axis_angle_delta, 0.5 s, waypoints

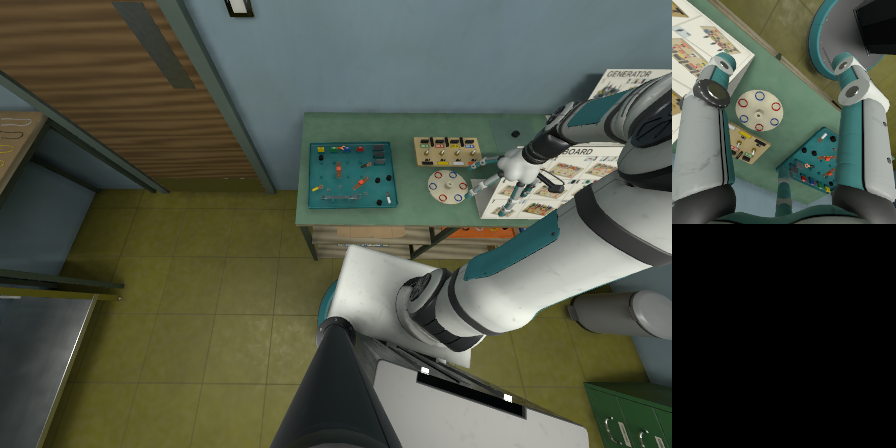R 482 -169 254, 0 0 -100, 0 100 0, 158, tips 0 -90 147, 85 -28 147, 53 73 147, -53 73 147, -85 -28 147. Base. Camera -4 202 863, 35 10 -93, 28 -96 0

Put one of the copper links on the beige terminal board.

position: 0.0 0.0 -3.6; rotation: -0.06 -1.00 -0.06 0.1
